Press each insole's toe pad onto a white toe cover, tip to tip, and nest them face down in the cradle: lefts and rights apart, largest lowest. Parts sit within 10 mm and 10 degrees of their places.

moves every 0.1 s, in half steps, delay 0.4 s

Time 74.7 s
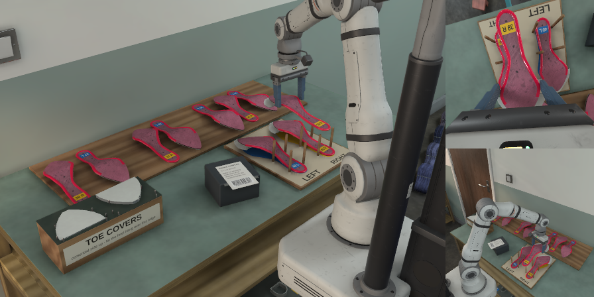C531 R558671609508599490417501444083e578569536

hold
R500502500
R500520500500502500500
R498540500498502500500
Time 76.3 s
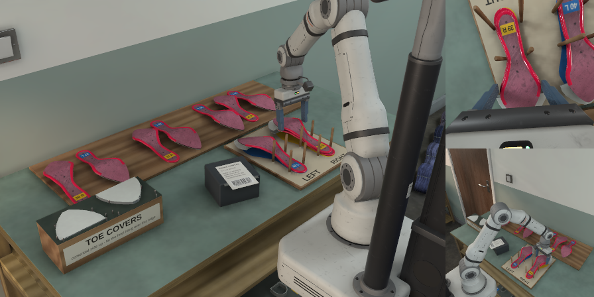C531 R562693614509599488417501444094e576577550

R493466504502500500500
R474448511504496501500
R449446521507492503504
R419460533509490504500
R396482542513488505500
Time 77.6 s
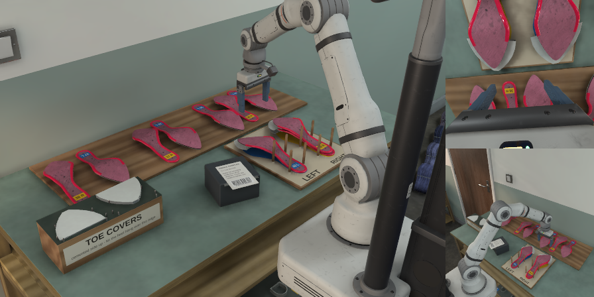C531 R523682630501600506427505432100e560584553

R482516510
hold
hold
hold
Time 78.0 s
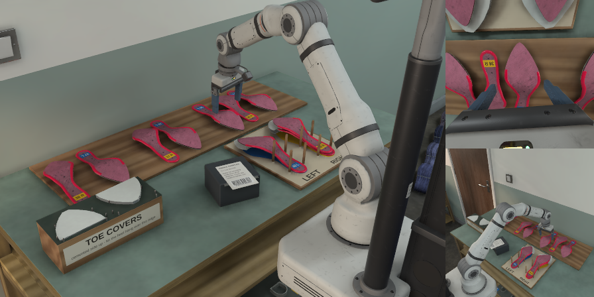C531 R506688636496599512432506427100e553590557

R500524500500500502500
R498544500
R500542500
R500520500
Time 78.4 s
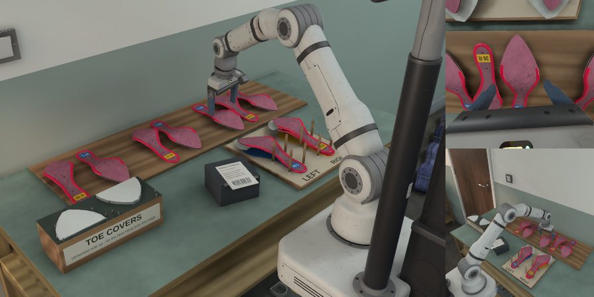C531 R504690638495599513433507426100e552592558

hold
hold
R500500500500502502482
R500500500
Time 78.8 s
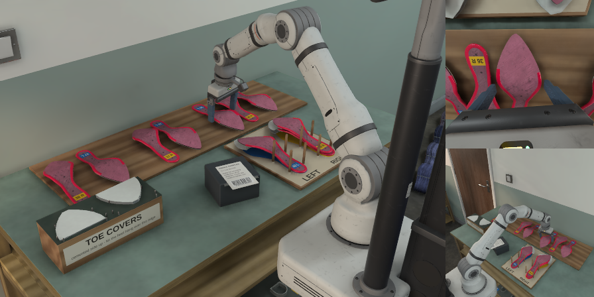C531 R503697638494599513433506426100e551595560

R500500500500500500500
hold
hold
hold
hold
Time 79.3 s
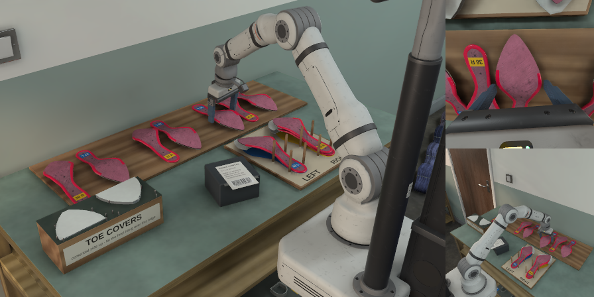C531 R503697638493599514432506427094e551594560

hold
hold
hold
R494484489
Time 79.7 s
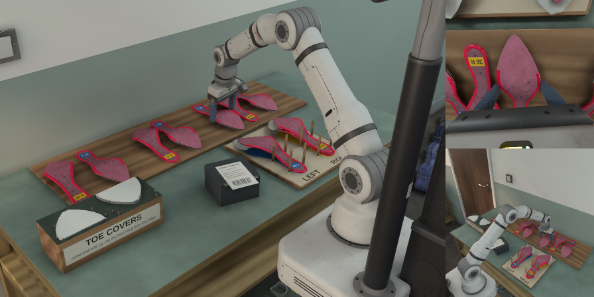C531 R503697638494599514432506427084e551595560

R485464475
R471430449498500498500
R460408426495500497500
R445406403495502495500
R434424387493502495500
R428456378493502495500
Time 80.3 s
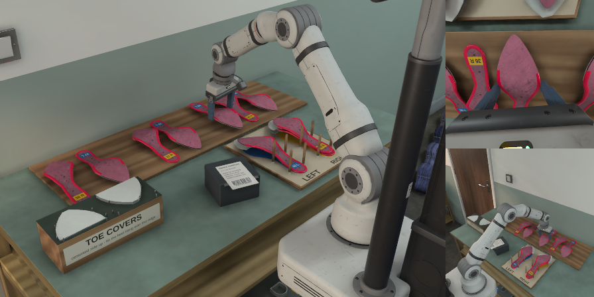C531 R501692634494599514432506427084e551593558

R430482376491502496500
R429496374491502496500
R428500376491502496500
R428500376493500495500
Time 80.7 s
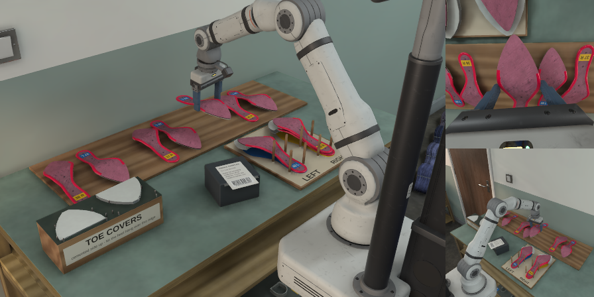C531 R488675611497600509432505427084e548582542

R428500376493500495500
R430500376491502496500
R430500376491502496500
R428500376491502496500
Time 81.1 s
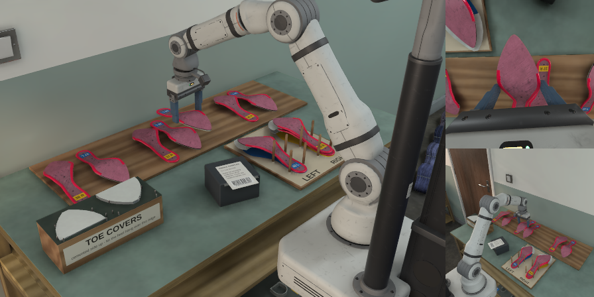C531 R473674586501600504431504428084e542580532

R428500376491502498500
R428500378491502498500
R430500378493502495500
R428498376493502495500
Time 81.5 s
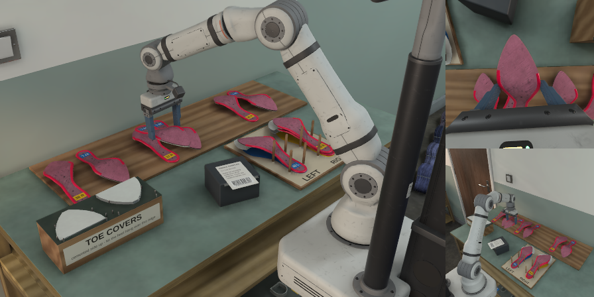C531 R459674560505600499430503428084e535582523

R430500379491502498500
R440500394491502498500
R449504412
R463510438496500499500
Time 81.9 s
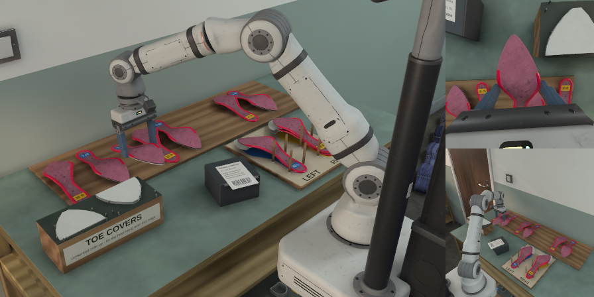C531 R446674539507600495429502429084e528585517

R478516462
R491512484
hold
hold
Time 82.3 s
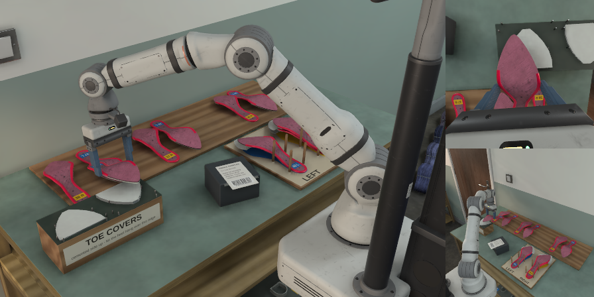C531 R434675518509599491429500430084e519592509

R502498502
R502500502
R502508502500502498500
R502518502
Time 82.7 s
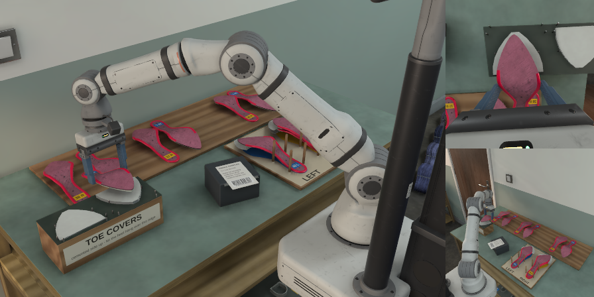C531 R432677515509599490429499430084e516594508

R502526500500502498500
R502526500
R500518500
R500508500
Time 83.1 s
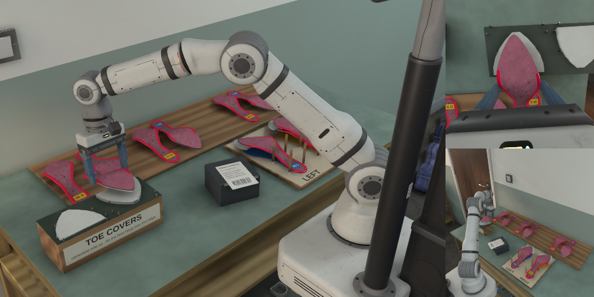C531 R433679515510599489428500431084e516595508

hold
hold
R500500500
R500502500
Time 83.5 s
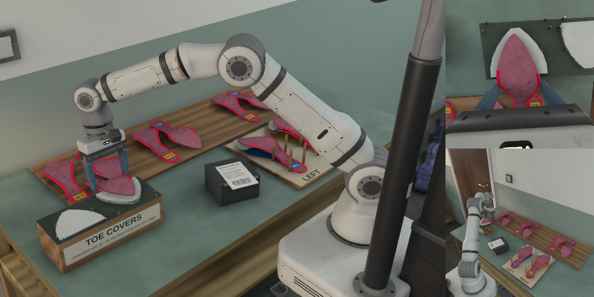C531 R433682515510599489428500431084e515596508

hold
hold
hold
R500474498
R500452498
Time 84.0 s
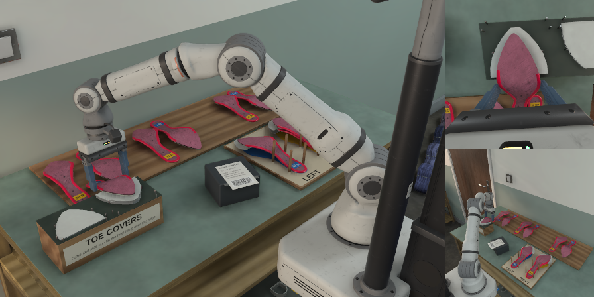C531 R433683515510599489428500431084e515596508

R500456500
hold
hold
hold
